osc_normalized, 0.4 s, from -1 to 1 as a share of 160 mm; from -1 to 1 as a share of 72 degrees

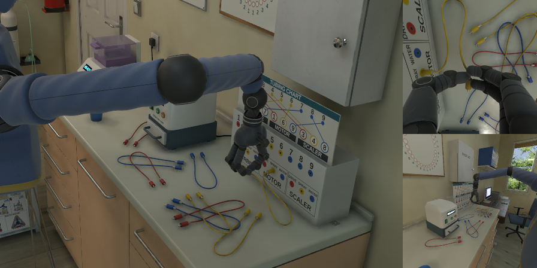R 803 -328 1016, 0 2 -100, -99 -15 0, 0, tips 0 -13 159, 15 3 160, -15 12 161. Base. Camera 79 -1747 1909, 33 84 -44, 94 -34 5

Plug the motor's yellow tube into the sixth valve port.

[0.108, -0.021, 0.220, 0.009, -0.004, -0.516, 1.00, 0.000, 0.033, -0.030, 0.000, -0.038, -0.024, 0.000, -0.030, -0.024, 0.000, 0.000, 0.000]
